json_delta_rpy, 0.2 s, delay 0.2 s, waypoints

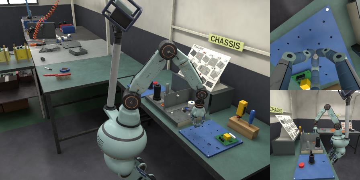R 353 -198 78, 0 0 -100, 86 50 0, 5, tips 0 -9 145, 9 6 146, -10 6 145. Base. Camera -565 -1111 961, 40 80 -45, 90 -45 0

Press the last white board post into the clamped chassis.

{"arm": {"position": {"x": -15.0, "y": 93.0, "z": 13.8}, "rotation": {"roll": 0.6, "pitch": 0.6, "yaw": 0.5}, "grip": 0.36, "thumb": {"thumb_x": 0.0, "thumb_y": 34.1, "thumb_z": -29.0}, "index": {"index_x": -41.5, "index_y": -25.2, "index_z": -51.4}, "middle": {"middle_x": 41.6, "middle_y": -25.1, "middle_z": -50.4}}, "base": {"forward": 0.3, "left": 0.0, "turn_left": 0.0}}
